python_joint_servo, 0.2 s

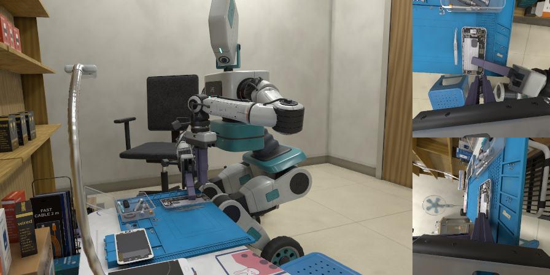R joints 34 -4 -76 82 -141 25 -97, 356 325 18, 18 92 -35, -7 -34 -94, 0. L joints 38 74 -40 135 80 -99 -113, 310 304 67, 0 0 -100, 22 -98 0, 9. Torso joints 20. Camera 631 1286 373, -32 -93 -16, -94 33 -3
right.servo_j([0.599, -0.066, -1.325, 1.434, -2.461, 0.431, -1.691])
right.gripper.move(0.000)
left.servo_j([0.657, 1.288, -0.692, 2.358, 1.405, -1.720, -1.970])
left.gripper.move(0.009)
torso.move(0.020)

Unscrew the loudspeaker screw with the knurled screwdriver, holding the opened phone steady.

right.servo_j([0.600, -0.067, -1.326, 1.431, -2.460, 0.436, -1.691])
left.servo_j([0.656, 1.289, -0.693, 2.358, 1.404, -1.718, -1.970])
left.gripper.move(0.000)
